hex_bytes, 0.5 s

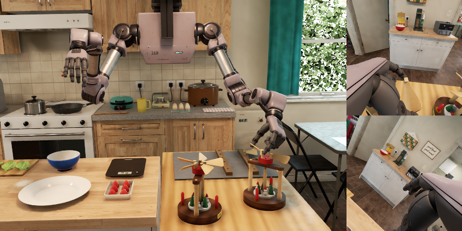R -340 134 1232, 5 97 -25, 18 -26 -95, 96, tips 15 -12 123, 26 105 124, 5 106 125, -16 106 122, -40 102 103. L 315 388 1174, -61 78 -17, -35 -7 93, 47, tips 15 -4 124, 24 -90 125, 5 -44 67, -12 -41 60, -27 -39 55. Base. Camera 1485, 0 21 98, 100 2 0

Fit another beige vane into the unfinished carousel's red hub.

800800800800800800000800800800800800800800800800800800800800800800800800800800800800A978008008008008008008008008008008008008008008003159B07FA
